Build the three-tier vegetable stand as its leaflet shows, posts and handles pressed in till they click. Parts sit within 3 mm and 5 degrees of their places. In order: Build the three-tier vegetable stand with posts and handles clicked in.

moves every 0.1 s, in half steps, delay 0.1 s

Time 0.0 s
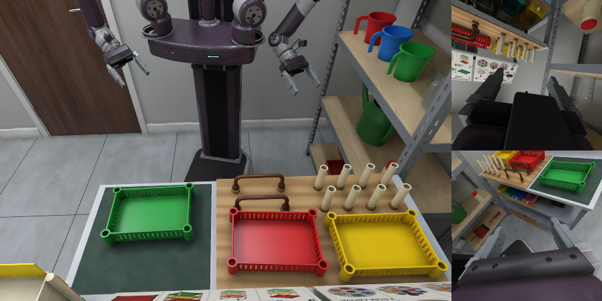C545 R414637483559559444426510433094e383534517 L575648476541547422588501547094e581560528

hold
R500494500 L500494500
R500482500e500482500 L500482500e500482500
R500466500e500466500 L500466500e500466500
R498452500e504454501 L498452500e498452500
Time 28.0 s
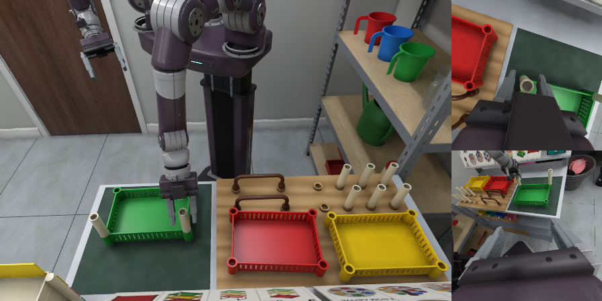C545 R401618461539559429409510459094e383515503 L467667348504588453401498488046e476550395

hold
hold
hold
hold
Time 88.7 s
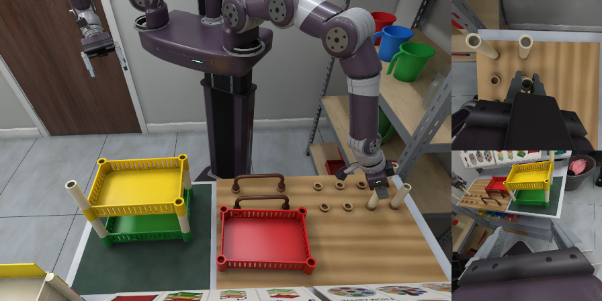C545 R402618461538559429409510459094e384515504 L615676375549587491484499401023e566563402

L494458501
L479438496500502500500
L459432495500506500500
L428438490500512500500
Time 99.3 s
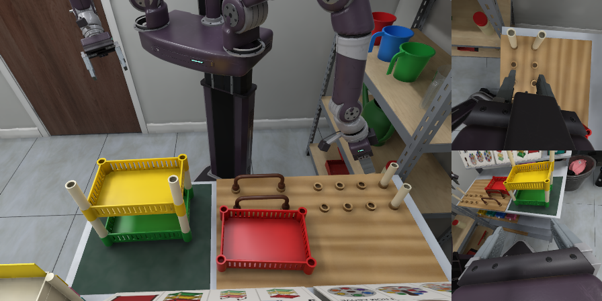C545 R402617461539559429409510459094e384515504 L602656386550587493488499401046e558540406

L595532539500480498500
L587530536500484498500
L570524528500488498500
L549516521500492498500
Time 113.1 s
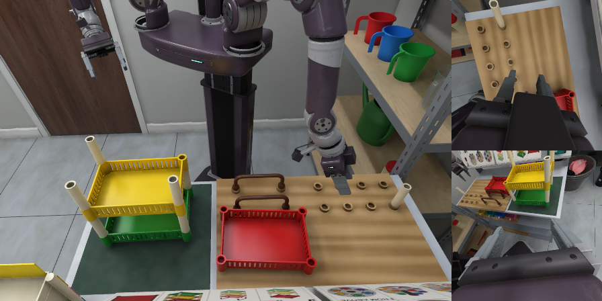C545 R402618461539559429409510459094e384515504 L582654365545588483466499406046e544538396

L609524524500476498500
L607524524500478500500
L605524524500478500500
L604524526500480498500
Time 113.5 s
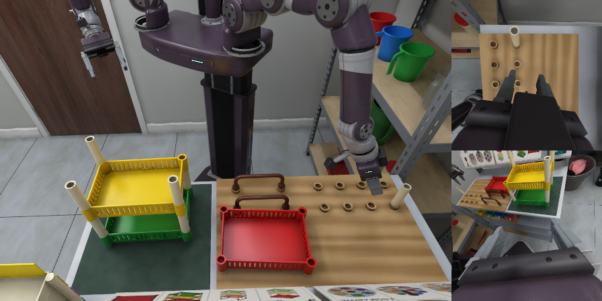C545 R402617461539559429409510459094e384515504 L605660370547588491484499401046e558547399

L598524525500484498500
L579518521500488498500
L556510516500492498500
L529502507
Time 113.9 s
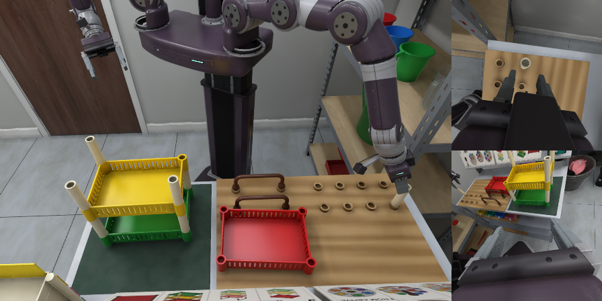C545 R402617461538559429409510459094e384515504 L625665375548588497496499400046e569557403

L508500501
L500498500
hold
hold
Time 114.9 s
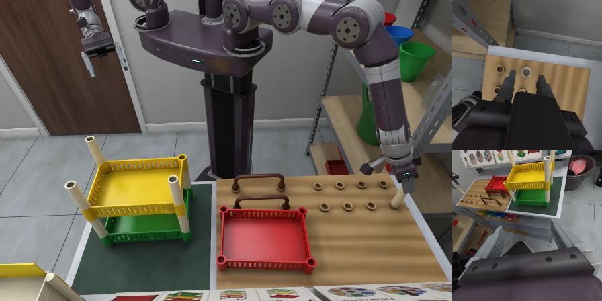C545 R402617461538559429409510459094e384515504 L629666375549587498498499400046e570559404

L504510502
L512522503
L518532502
L520534502
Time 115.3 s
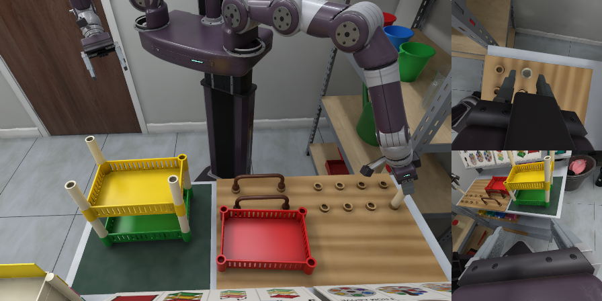C545 R402618461538559429409510459094e384515504 L630668375549587498498499400046e571562404

L518532500
L514524498498500500460
L508514501498500500460
L502502502500500498470
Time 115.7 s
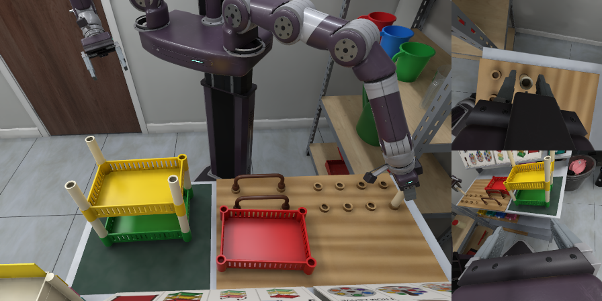C545 R402617461538559429409510459094e384515504 L634676375548588498498499400031e572571406

hold
L500502500500500500500
hold
hold
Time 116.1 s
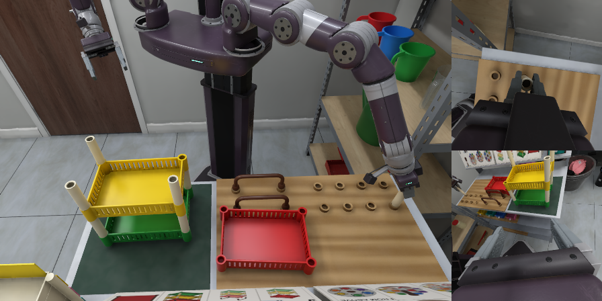C545 R402618461538559429409510459094e384515504 L634676375549587498498499400023e572572406

L498480502
L494458501
L479438492500504500500
L458434487500508500500
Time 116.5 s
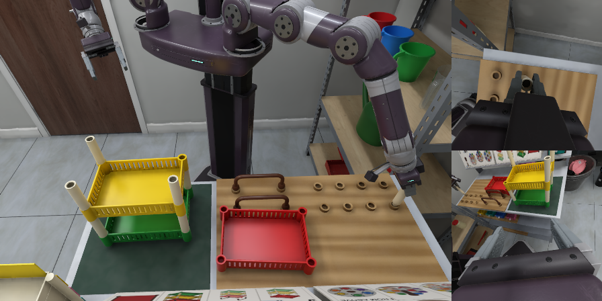C545 R402617461538559429409510459094e384515504 L634672375549587498498499400023e572568406

L431440478500512500500
L410452470502516502500
L398458468502520502500
L394462470500524502500
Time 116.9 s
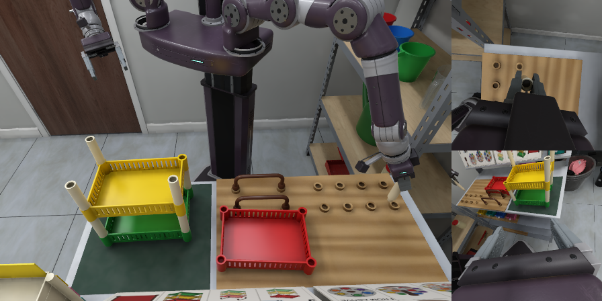C545 R402618461538559429409510459094e384515504 L621660370549587493489499401023e566552402

L392464474500526502500
L391464476500528502500
L391462480500532500500
L390464485500534502500
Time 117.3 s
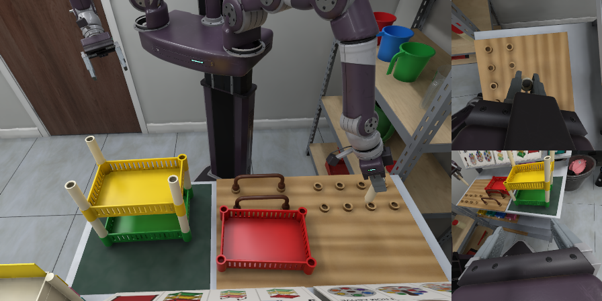C545 R402618461538559429409510459094e384515503 L599652364546587485470499404023e554540399

L388466489500536502500
L388466491500536502500
L388468493500536502500
L389470497500538502500
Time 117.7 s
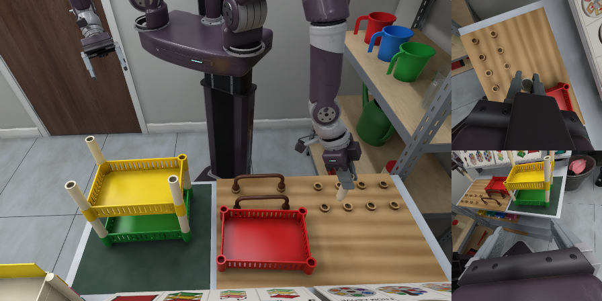C545 R402618461538559429409510459094e384515504 L575645361541587474447499415023e540530400

L388470503500540502500
L388470507500540502500
L388472509500538502500
L387474511500538502500
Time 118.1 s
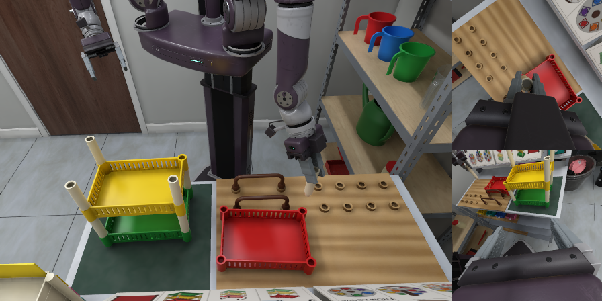C545 R402618461538559429409510459094e384515503 L551639361532587463425499433023e527522404

L385474515500538502500
L388474521500536502500
L390476523500536502500
L388478525500534502500
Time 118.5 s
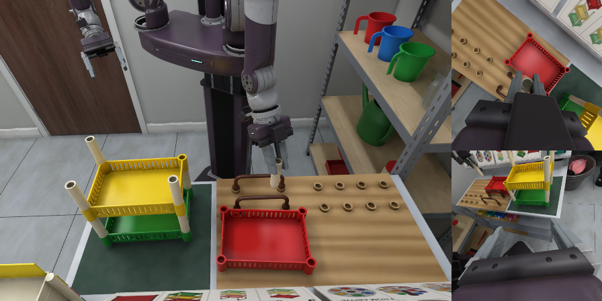C545 R402618461538559429409510459094e384515503 L527633364521587456410500455023e514516409

L389478529500532502500
L391478533500532502500
L393480534500530504500
L393480536502526504500
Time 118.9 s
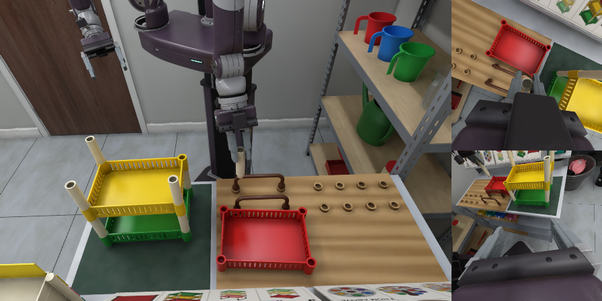C545 R402618461538559429409510459094e384515503 L504629370511587453403500478023e502512416

L394480540502524502500
L394482542500524502500
L398482544500520502500
L406482543500518502500
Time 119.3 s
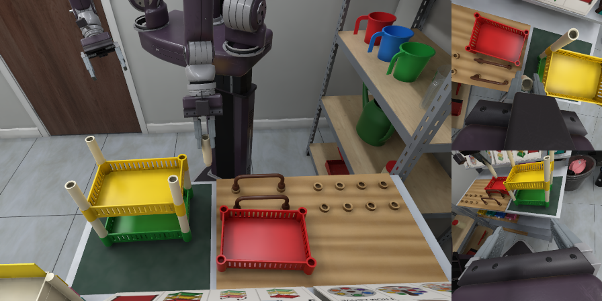C545 R402618461538559429409510459094e384515503 L481625379502588452400499495023e490508423

L425486535500514502500
L449492526
L471494513500504502500
hold
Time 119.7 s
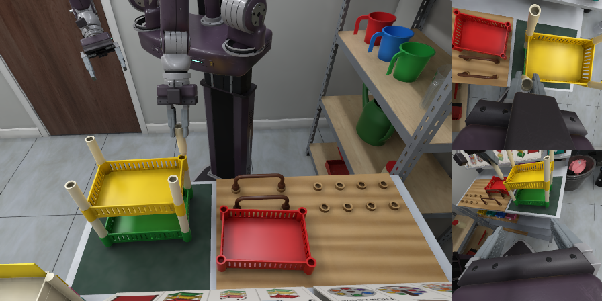C545 R401618461539559429409510459094e384515504 L465623386497588452400499504023e482506429

hold
hold
hold
L502500502
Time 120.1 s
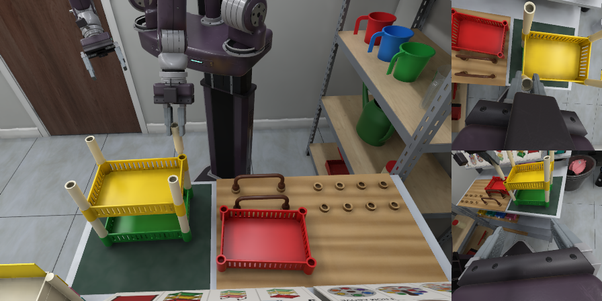C545 R402618461539559429409510459094e384515504 L463622387496588452400498505023e482506430

L504500502
hold
hold
hold
L504504500
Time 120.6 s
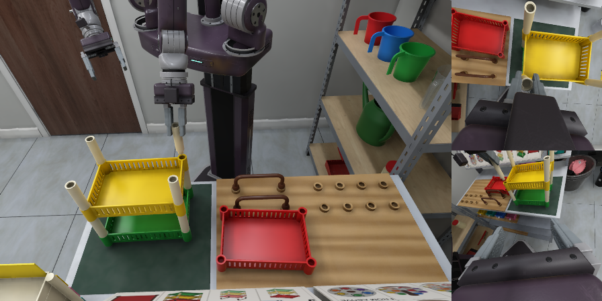C545 R401618461539559429409510459094e384515504 L463623387496588452400498505023e482506430

L504512500
L504516500
L504516500
L502516500
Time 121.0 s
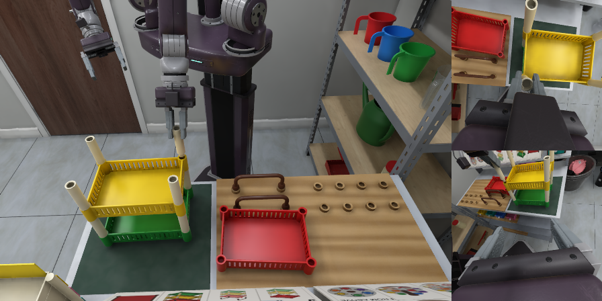C545 R401618461539559429409510459094e384515504 L464625387496588452400498505023e481508429

L502518502
L502520502
L502522500
L502520500
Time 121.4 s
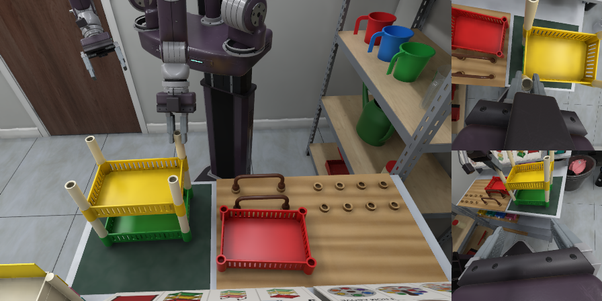C545 R401618461539559429409510459094e384515504 L464630387496588452400498505023e479511427

L502518500
L502522500
L502524498
L504518498
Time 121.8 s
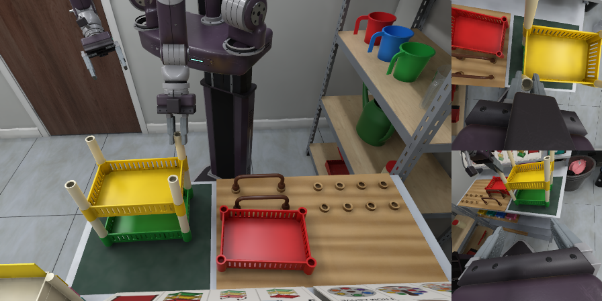C545 R402617462539558428409510459094e384515504 L464631387497587451400499505023e477513426

L504508498
L502500498
L502494498
L502492500
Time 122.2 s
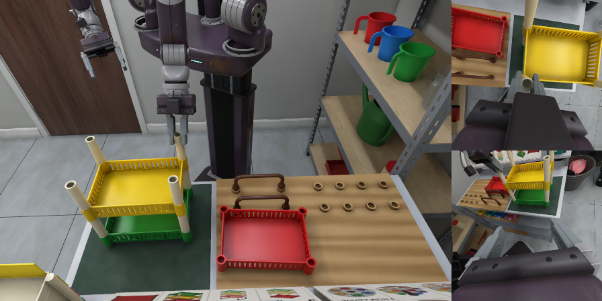C545 R401618461539559429409510459094e384515504 L464631387497588452400499505023e478513426

hold
hold
hold
L502506500
L502518500
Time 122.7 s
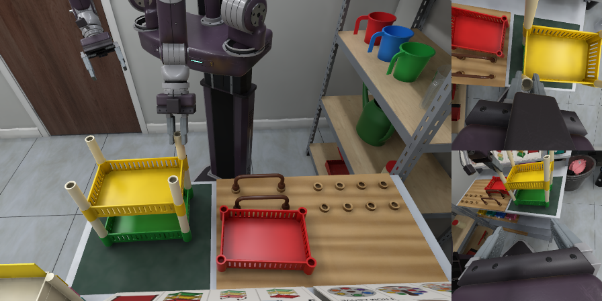C545 R401618461539559429409510459094e384515504 L464630387497588453400499505023e478512426

L502520502
L502524502
L502516500
L502508500504500502523
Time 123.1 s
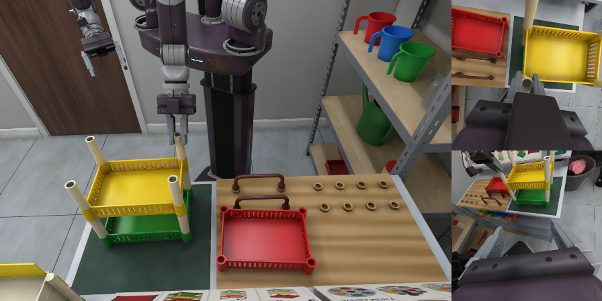C545 R402617462539558428409510459094e384515504 L464631387496587451400499505023e477513426

L502504498
L502502500
L502494502
L504494504500500500500
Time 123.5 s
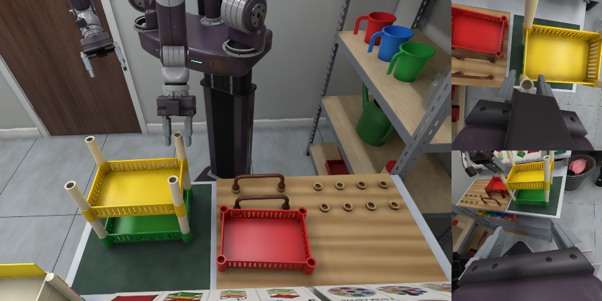C545 R401618461539559429409510459094e384515504 L464632386496588452400499505046e478513426

hold
hold
hold
hold
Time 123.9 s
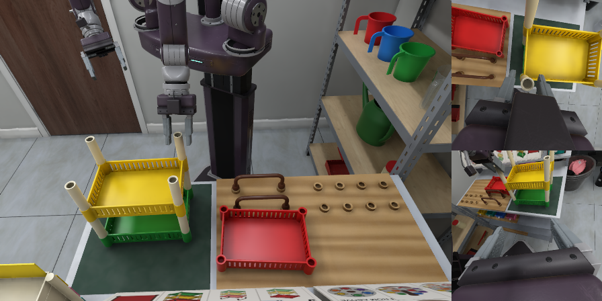C545 R401618461539558429409510459094e384515504 L464631387496588452400499505046e478513426

L503482510500500500490
L506462517
L513450511
L524450495
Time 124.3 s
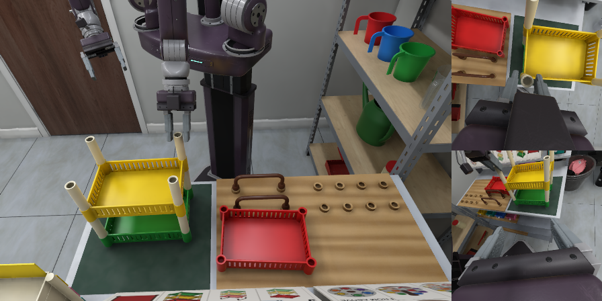C545 R401618461539559429409510459094e384515504 L464627388496588452400499505036e480509429

L538472465
L549500440
L551536432
L547566436498498498500
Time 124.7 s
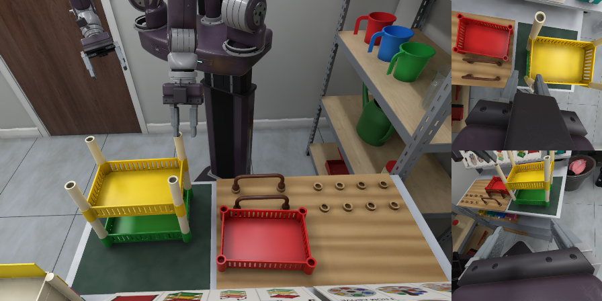C545 R402618461539558429409510459094e384515504 L471621382496588452400498505036e488505427

L542582443
L538586447496500500500
L537588453
L537590455
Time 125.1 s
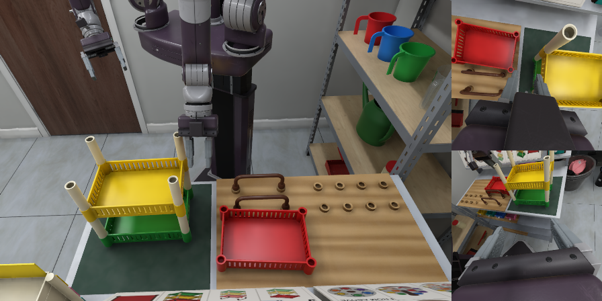C545 R401618461538559429409510459094e384515504 L480638368497587451400499505036e489520412

L535594456
L533594458498498500500
L532590460
L530586462498500500500
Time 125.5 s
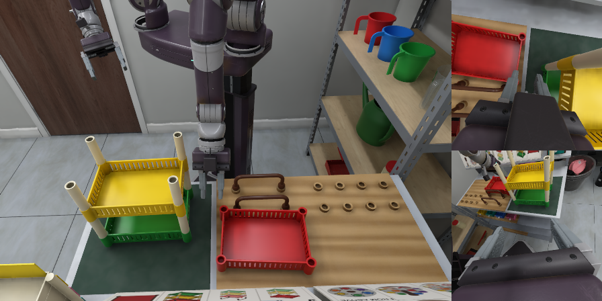C545 R402618461538559429409510459094e384515504 L487658358497587451400499504036e493539399

L525568471
L518546480
L511522491
L504506500498500500500
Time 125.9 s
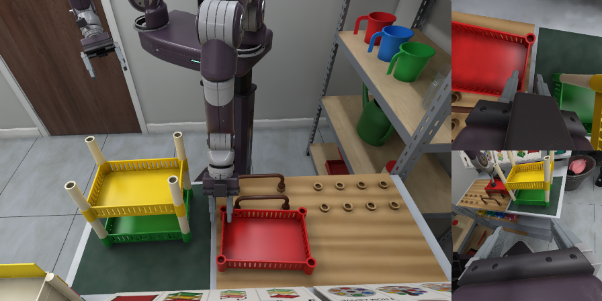C545 R402618461538559429409510459094e384515504 L493673351497587451400499504036e497554392

L500500502
hold
L500502500
L501514492
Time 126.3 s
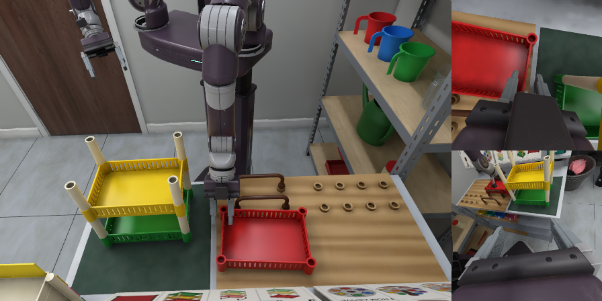C545 R402618461539559429409510459094e384515504 L493674351497587450400499504036e497555392

L500530484
L499542478
L501546474
L501544476
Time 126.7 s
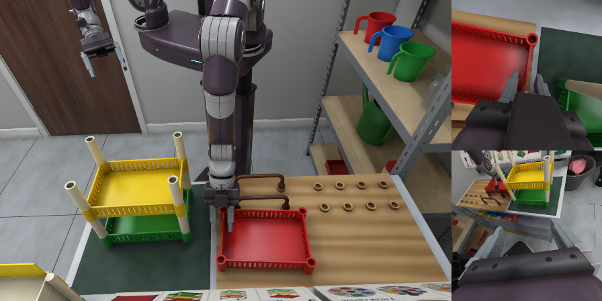C545 R402618461538559429409510459094e384515504 L493680348497587450400499504036e497562390

L500536480498500500464
L501520490
L502506498
hold
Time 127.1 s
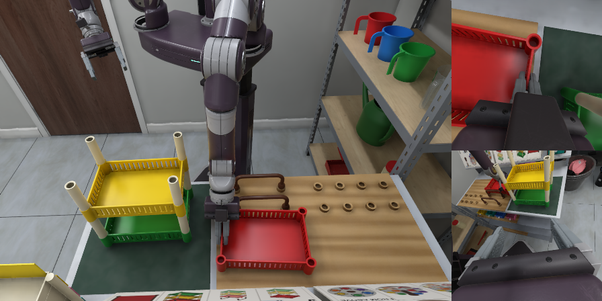C545 R402618461538559429409510459094e384515504 L493688343497586450400499504008e497570388

L500500500500500500500
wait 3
L502500502
hold
hold
L500480502
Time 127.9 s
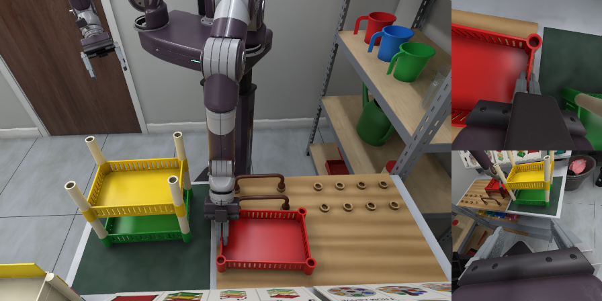C545 R402618461539559429409510459094e384515504 L492688343498586450400500504008e497570388

L498454502
L494422501
L493400505
L489388505
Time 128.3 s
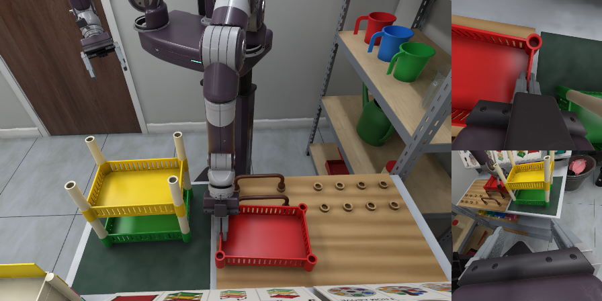C545 R402618461539559429409510459094e384515504 L492679343497586450400499504008e497562389

L484388504
L482388504
L480388504
L473390507500500498500
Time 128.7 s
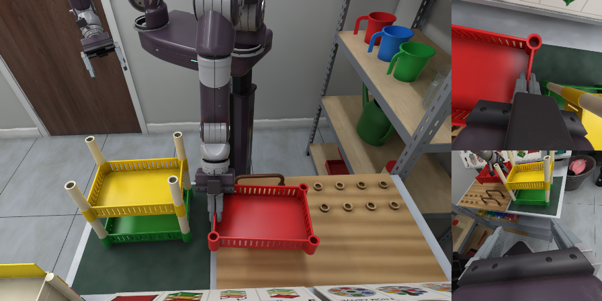C545 R402618461539559429409510459094e384515504 L489656344497586450400499504008e496540395

L463392510
L457394513
L455396513500498498500
L447404514
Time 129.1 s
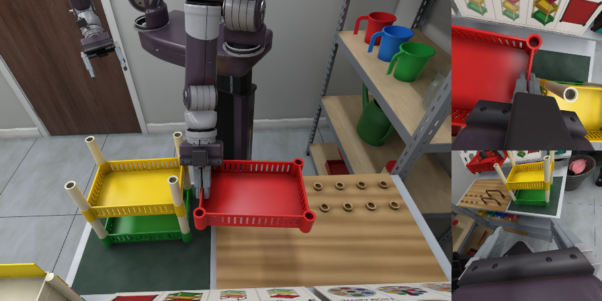C545 R402618461539559429409510459094e384515504 L481633346498586450400499503008e493521405

L438416519
L420442523500498498500
L405464529
L395480532500498498500
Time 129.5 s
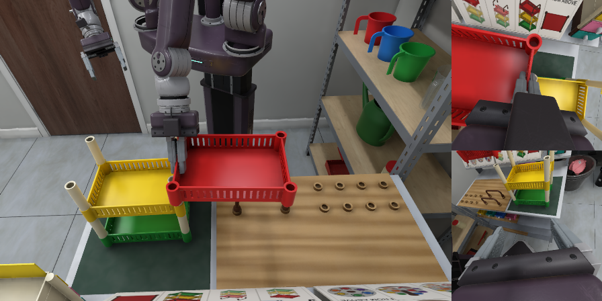C545 R402618461538559429409510459094e384515504 L467616350500586449400500501008e487508413

L393484530500498498500
L393486532500498498500
L395486532500498498500
L399486530500498498500
